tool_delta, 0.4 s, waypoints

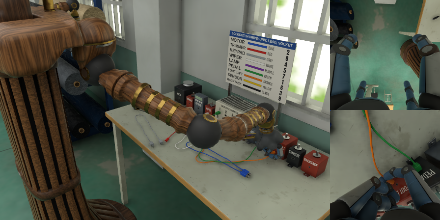R 483 806 1089, 28 94 20, 76 -35 55, 0, tips 0 33 124, 9 -1 163, -1 -29 69, -9 -1 163. L -581 477 1859, 0 100 0, 99 0 -14, 195, tips 0 110 179, 110 0 179, 0 -110 179, -110 0 179. Base. Camera 1640, -1 45 89, 100 2 0

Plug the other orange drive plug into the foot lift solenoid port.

R500504503t500501499i487500489m501503491r514500489 L500500500 B500500500
